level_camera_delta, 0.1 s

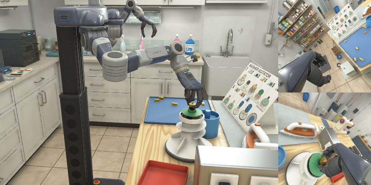R 225 414 1007, -1 100 0, 58 0 -81, 23, tips 16 28 124, 24 66 125, 6 66 125, -10 40 63, -21 39 57. L 62 229 1784, 0 100 0, -99 0 11, 40, tips 15 -19 124, 21 -74 125, 4 -75 125, -12 -75 122, -27 -77 109. Base. Camera 635, 0 34 94, 100 0 0

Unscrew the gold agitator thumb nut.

R499500500501448500485t500511498i499493499m500495499r500500498l501501497 L499500500500500500501t500500500i500501500m500499500r500500500l500500500 B500500500
